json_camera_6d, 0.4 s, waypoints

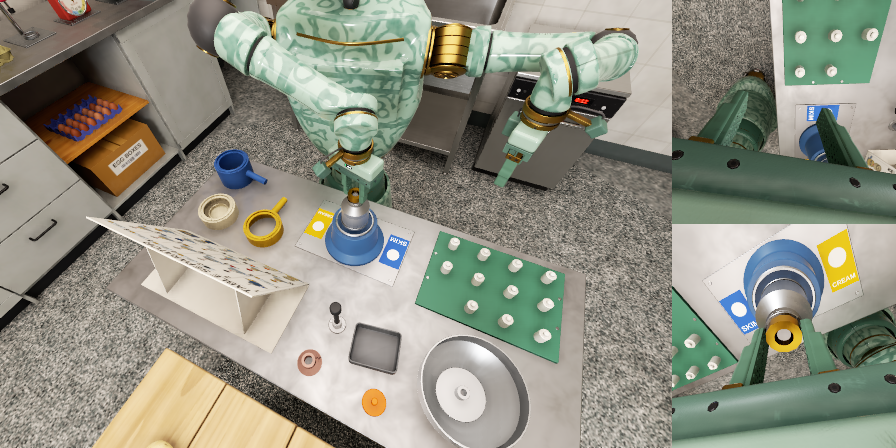R 45 -73 720, 5 56 83, -77 -51 39, 35. L 363 -115 642, 4 57 82, -65 64 -41, 73. Base. Camera 758, -4 -57 -82
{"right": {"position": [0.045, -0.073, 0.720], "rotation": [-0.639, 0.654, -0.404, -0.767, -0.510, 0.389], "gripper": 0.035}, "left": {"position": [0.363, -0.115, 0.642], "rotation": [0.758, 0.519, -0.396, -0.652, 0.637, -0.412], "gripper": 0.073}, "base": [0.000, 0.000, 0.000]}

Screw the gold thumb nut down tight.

{"right": {"position": [0.045, -0.073, 0.721], "rotation": [-0.054, 0.830, -0.555, -0.998, -0.024, 0.061], "gripper": 0.048}, "left": {"position": [0.362, -0.115, 0.642], "rotation": [0.757, 0.518, -0.397, -0.652, 0.637, -0.411], "gripper": 0.073}, "base": [0.000, 0.000, 0.000]}
